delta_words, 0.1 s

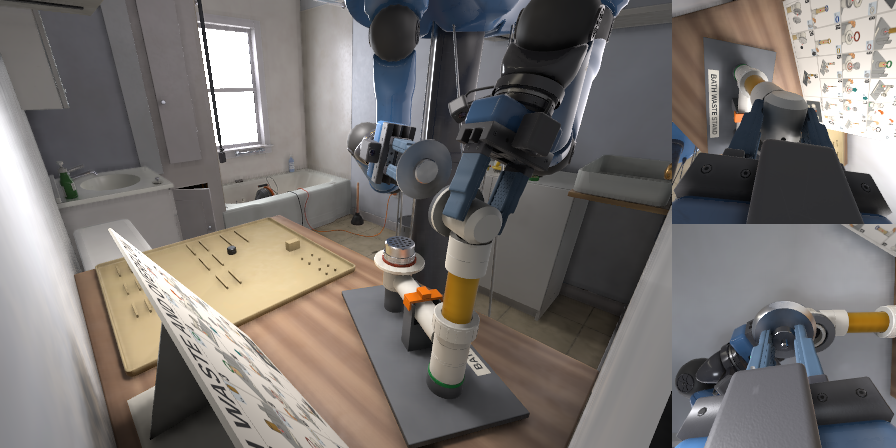R 110 99 431, 23 0 -97, -17 98 -4, 26. L 161 137 344, -35 90 -26, -89 -41 -21, 46. Base. Camera 1268, 0 39 92, 100 1 0

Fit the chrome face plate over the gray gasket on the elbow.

R right 15 down 22 near 3 tipaway 0 close 26 L right 1 tipaway 0 close 10 B500500500
